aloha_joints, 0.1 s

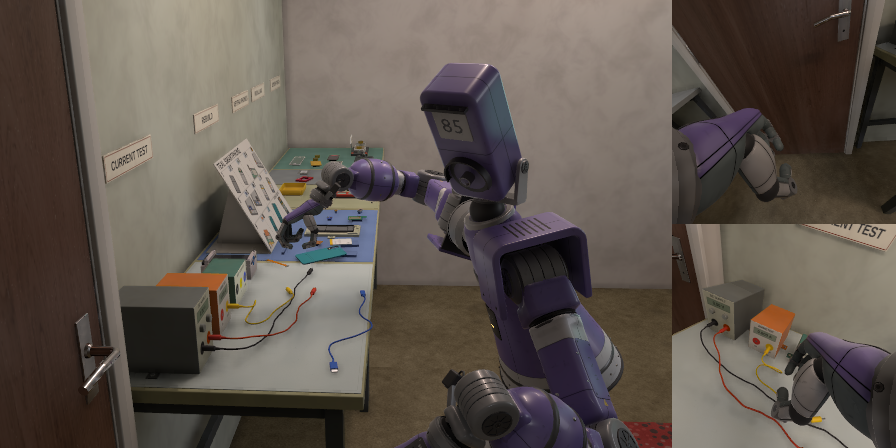R joints 133 98 -98 117 -93 62 -144, 431 -388 1101, 5 29 -95, 98 -18 0, 12, tips 17 28 107, 17 66 108, 6 43 74, -10 40 66. L joints 11 44 46 115 67 -91 7, 372 450 1001, 5 -28 -96, -99 -17 0, 13, tips 17 -27 106, 18 -66 108, 6 -44 74, -10 -40 67. Torso joints 463. Base. Camera 554 1215 1667, -13 -95 -29, -99 15 -2
[0.189, 0.767, 0.809, 2.003, 1.165, -1.588, 0.130, 0.13, 0.017, -0.027, 0.106, 0.018, -0.066, 0.108, 0.006, -0.044, 0.074, -0.010, -0.040, 0.067, 2.318, 1.718, -1.711, 2.040, -1.616, 1.087, -2.518, 0.12, 0.017, 0.028, 0.107, 0.017, 0.066, 0.108, 0.006, 0.043, 0.074, -0.010, 0.040, 0.066, 0.463, 0.000, 0.000, 0.000]

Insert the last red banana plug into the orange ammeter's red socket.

[0.189, 0.767, 0.809, 2.005, 1.164, -1.588, 0.132, 0.13, 0.017, -0.027, 0.107, 0.017, -0.066, 0.108, 0.006, -0.044, 0.075, -0.010, -0.040, 0.067, 2.318, 1.719, -1.712, 2.039, -1.615, 1.087, -2.521, 0.12, 0.017, 0.028, 0.106, 0.017, 0.066, 0.107, 0.007, 0.043, 0.074, -0.010, 0.041, 0.066, 0.463, 0.001, -0.019, -0.014]
